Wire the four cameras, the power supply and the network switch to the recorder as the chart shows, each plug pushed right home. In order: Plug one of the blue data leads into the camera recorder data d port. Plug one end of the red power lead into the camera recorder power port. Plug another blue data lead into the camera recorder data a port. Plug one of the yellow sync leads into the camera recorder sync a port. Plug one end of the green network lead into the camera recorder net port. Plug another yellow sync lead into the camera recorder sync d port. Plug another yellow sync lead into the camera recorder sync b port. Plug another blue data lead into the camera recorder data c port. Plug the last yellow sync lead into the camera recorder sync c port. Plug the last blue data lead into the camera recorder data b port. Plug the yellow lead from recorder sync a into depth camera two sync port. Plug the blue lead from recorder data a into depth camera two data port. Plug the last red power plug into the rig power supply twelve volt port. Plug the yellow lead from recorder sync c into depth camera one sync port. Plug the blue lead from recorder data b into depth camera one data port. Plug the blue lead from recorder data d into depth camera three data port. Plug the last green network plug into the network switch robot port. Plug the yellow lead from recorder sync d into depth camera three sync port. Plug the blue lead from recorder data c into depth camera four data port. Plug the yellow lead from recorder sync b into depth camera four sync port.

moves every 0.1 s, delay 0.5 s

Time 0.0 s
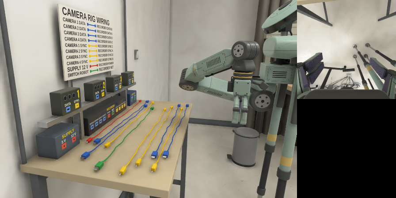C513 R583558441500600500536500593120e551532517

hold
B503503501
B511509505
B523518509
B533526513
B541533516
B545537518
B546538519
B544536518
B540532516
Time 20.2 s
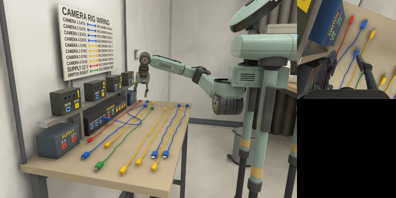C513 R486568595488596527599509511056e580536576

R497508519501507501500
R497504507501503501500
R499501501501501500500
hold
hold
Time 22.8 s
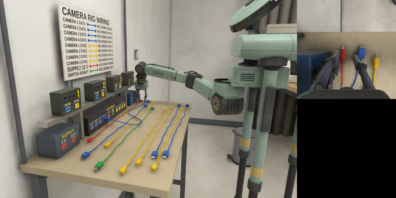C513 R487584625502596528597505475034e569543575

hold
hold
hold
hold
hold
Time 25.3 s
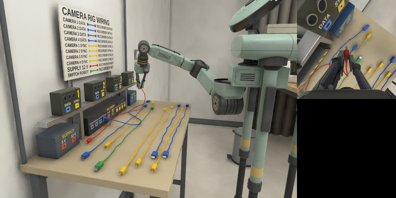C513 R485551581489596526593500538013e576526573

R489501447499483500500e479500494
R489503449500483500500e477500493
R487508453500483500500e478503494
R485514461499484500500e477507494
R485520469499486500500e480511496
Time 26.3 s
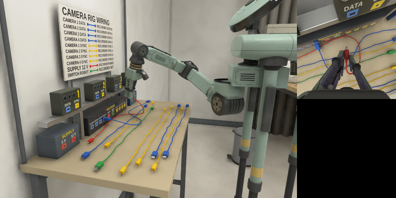C513 R473556528477596515554500584013e558527568

R487525491500491501500
R489520492500493500500
R494511496500496500500
R498504499
hold
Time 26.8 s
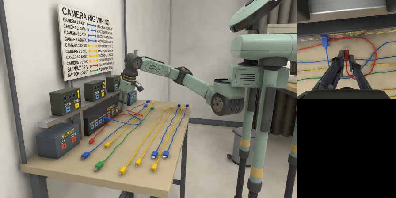C513 R464570519475596510534499594013e549535566

hold
hold
hold
hold
hold
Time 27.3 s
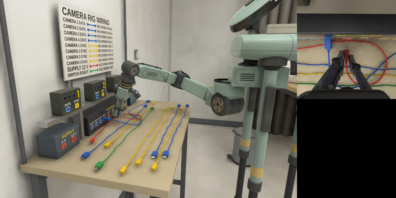C513 R461577516473596507526500597013e546541566

R496499501500499499500e499497499
R492499502e496496497
R490500503
R490501503
R491500502
R492500502
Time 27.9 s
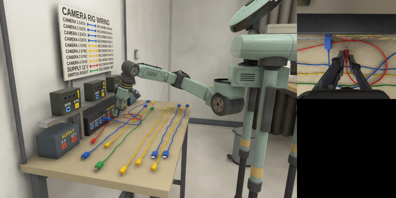C513 R461577516473596507526500597013e546541566

R493500502
R492500502
R492500502
R491500503
R492500502
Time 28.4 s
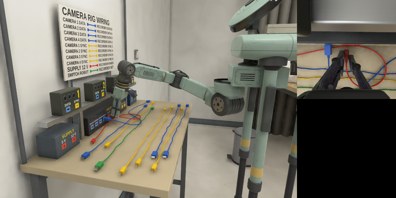C513 R456577517475596507525500597013e543540564

hold
hold
R498500501
R501500500
hold
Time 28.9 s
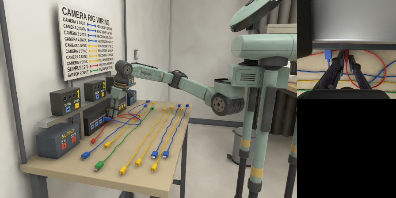C513 R453577518476597507525500597013e541540563

hold
R501500500500500500514
R501500500500500500509
hold
hold
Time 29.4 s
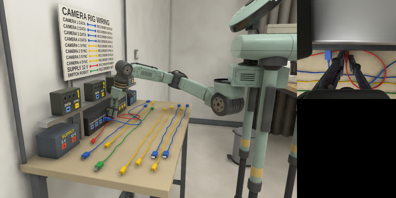C513 R453577518474596507525500597013e541540563

hold
hold
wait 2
R501498499
R504489499
R509481499500501500534e506488501
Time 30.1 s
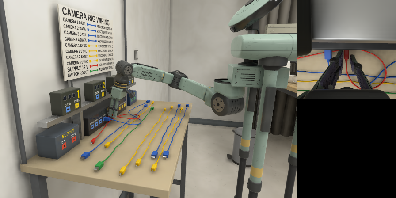C513 R453577518474596507525500597022e542540563

R518478506500507500500e514485505
R525481514500513500500e519487508
R526489520500516500500e522492510
R526495523500518499500e523494510
R524497526500519499500e523494509
R521498528500519500500
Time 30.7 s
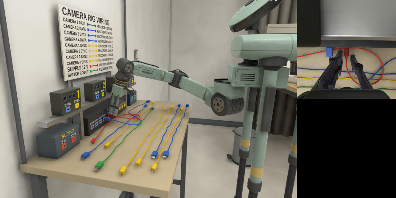C513 R455573518474596507526500597023e543538563

R518499529500519500500
R515500530500519499500
R513501532500520499500e518492504
R511501534500520500500e522481501
R511501535500519500500e520482500
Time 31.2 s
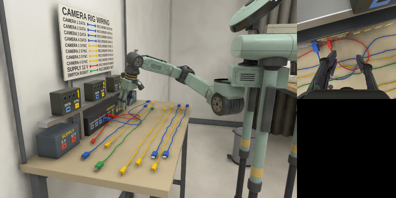C513 R469567529477596515553500585056e555533568

R511500534500518500500e515491501
R510501533500519500500
R510501533501519500500
R510501535501519500500
R510501535501519500500
